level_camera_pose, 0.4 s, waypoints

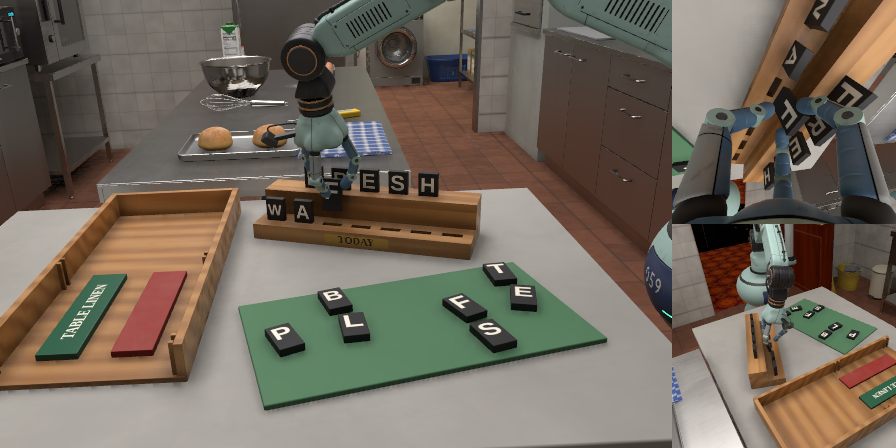R -27 372 1118, 10 97 22, 32 -24 92, 33, tips 0 -21 145, 24 11 146, -24 11 146. Base. Camera 481, -2 37 93, 100 4 0
R493593529510597522532476592033t500500500i500500500m500500500 B500500500

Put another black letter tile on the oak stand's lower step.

R493595528506597525532475591018i493499498m507499498
